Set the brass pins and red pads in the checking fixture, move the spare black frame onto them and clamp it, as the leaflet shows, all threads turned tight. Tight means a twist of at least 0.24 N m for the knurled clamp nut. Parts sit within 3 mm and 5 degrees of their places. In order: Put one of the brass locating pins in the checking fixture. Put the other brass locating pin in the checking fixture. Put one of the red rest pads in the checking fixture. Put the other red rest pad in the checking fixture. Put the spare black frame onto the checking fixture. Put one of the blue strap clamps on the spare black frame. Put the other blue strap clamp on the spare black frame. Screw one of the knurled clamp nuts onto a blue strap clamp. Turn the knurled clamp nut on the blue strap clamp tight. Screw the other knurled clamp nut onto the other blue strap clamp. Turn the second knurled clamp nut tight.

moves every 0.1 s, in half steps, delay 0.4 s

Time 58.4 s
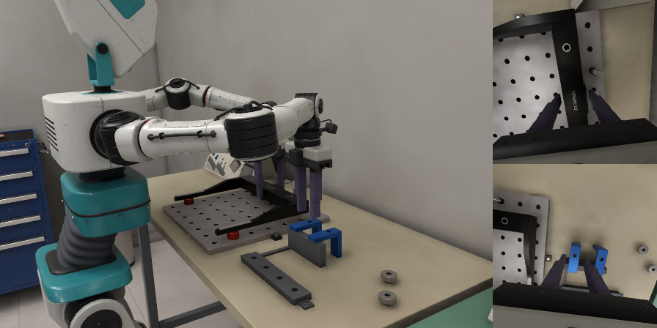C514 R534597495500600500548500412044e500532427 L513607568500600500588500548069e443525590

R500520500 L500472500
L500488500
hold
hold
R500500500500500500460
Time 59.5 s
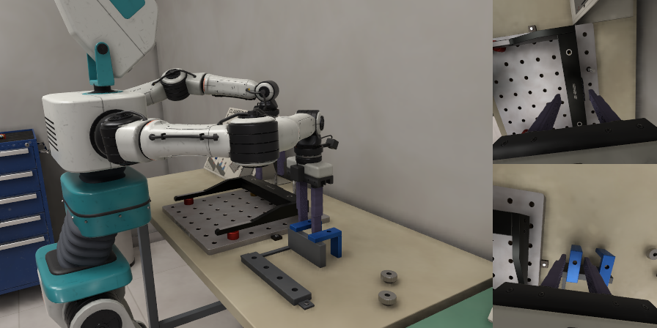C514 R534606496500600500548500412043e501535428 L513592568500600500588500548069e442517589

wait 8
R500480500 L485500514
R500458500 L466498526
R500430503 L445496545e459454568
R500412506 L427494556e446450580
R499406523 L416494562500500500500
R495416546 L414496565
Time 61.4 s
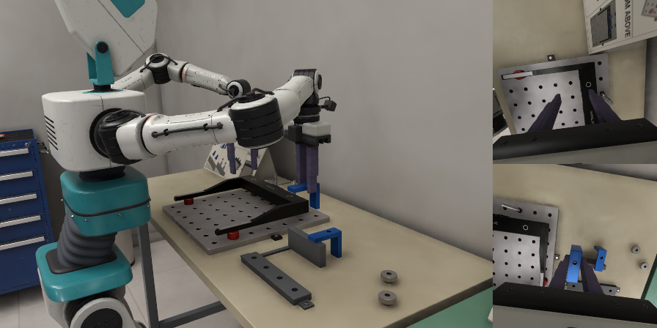C514 R534581503500600500548500412027e503527433 L490591586501600500588499548069e425505612

R490500606 L412496567
R492498607 L414496568
R490498606 L414496568
R489500607 L412496567e400536538
R490502606 L414496565e398558538
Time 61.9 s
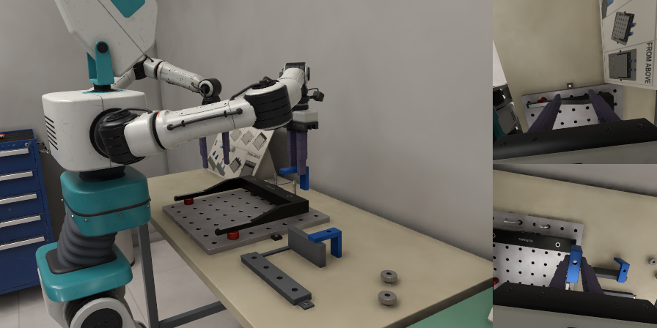C514 R531579532500600499548500412027e509523459 L466590604501600500588499548069e401501630

R489506604 L416496565e403556526
R485512599 L423496560e410550514
R482524585 L442498545e435544507
R479536569 L461498530
R478546555 L481498515
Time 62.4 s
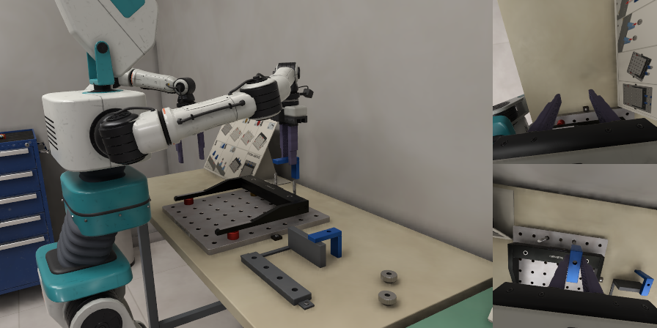C514 R528579561499600499548500412027e506522488 L442589622501600500588499548069e372509641

R476548548
R478542537
R485530527
R494514513
hold
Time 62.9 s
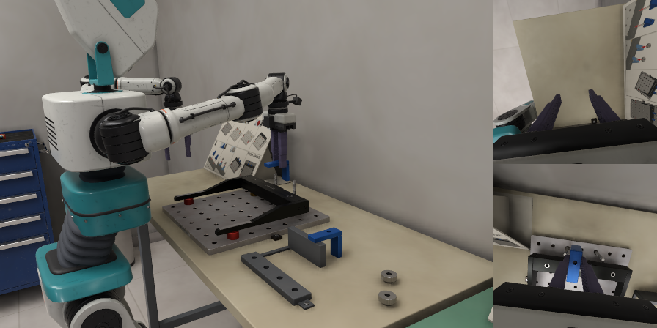C514 R521588582500600500548500412027e496527511 L430588631500600500588500548069e356519643

R500498500
hold
R500500500
R501510498
R501520498
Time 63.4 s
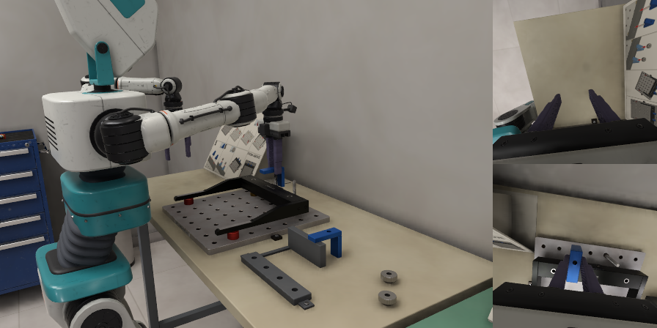C514 R518594587500600500548500412027e492530516 L430588631500600500588500548069e356519643

R500526500
R500528500
R500526500
R500522500
R500512500
hold
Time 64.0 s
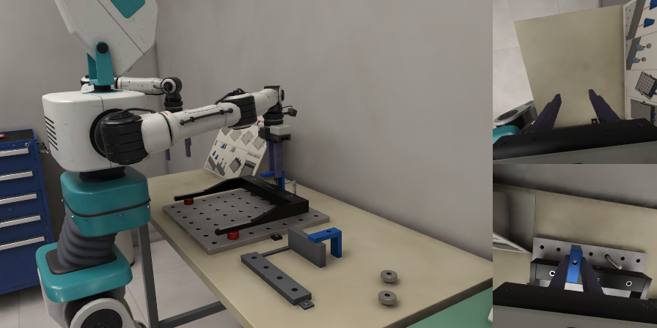C514 R519598587500600500548500412027e493532516 L430588631500600500588500548069e356519643

R500502500
hold
R500502500500500500517
hold
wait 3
R500500500
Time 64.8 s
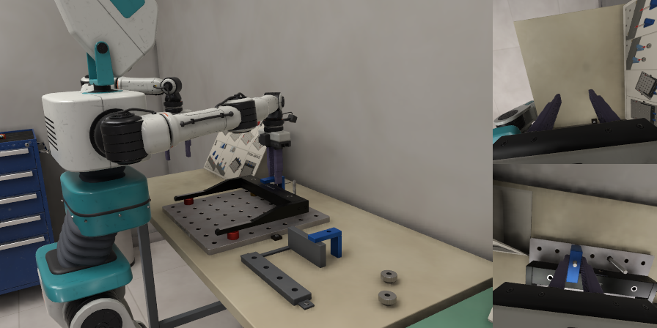C514 R519602587500600500548500412027e493535516 L430588631500600500588500548069e356519643

R500496500
R500482500
R500462497
R504446480
R510440455
R516458427 L500500500
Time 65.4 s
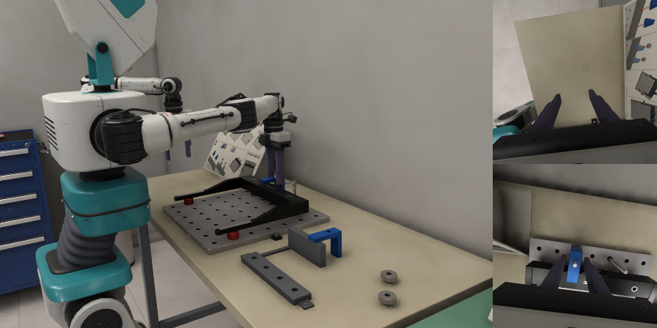C514 R519602587500600500548500412044e493535516 L430588631500600500588500548069e356519643

R521484404e554480399
R523498395
R523500395
R523502395
R523502395
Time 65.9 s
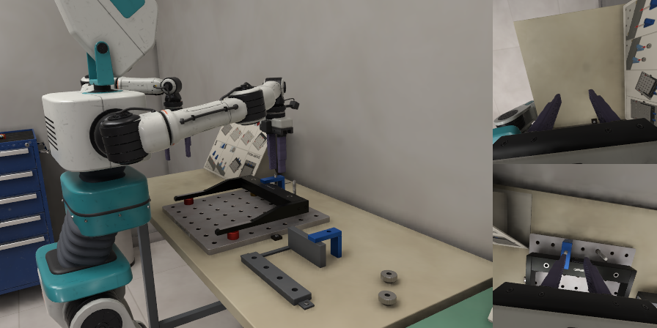C514 R521590577501600500548500412044e500528505 L430588631500600500588500548069e356519643

R523502395
R523502395
R521500394
R520500395
R521500397
